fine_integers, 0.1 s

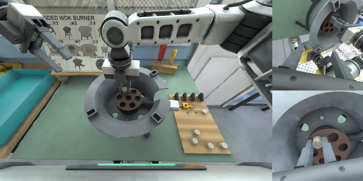R 349 47 209, 0 1 -100, -8 -100 -1, 21. L 349 225 333, -33 -59 -74, 0 -78 63, 62. Base. Head 0 52. Camera 115 0 496, 62 0 -79, 0 -100 0
34925,4654,20875,-31310,1226,28,2068,34938,22504,33349,24353,-1431,-4172,6224,0,0,0,4,9082

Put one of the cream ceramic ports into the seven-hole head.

34925,4654,20375,-31313,1222,25,0,34939,22507,33347,24352,-1430,-4173,6224,2,8,4,24,9063
